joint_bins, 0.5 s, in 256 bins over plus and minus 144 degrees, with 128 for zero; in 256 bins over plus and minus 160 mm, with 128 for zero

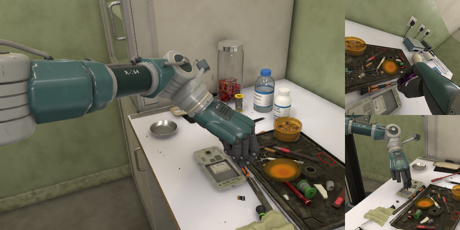R joints 94 51 -109 87 46 -71 99, 663 -337 64, 14 -5 -99, 66 -74 13, 0, tips 15 40 124, 24 55 126, 6 55 125, -10 41 62, -21 40 56. Torso joints 579. Camera 398 -757 447, 26 83 -49, 94 -33 -8

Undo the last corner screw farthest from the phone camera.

124 110 132 99 140 104 149 1 128 128 128 128 128 128 128 128 128 128 128 128 128 128 128 123
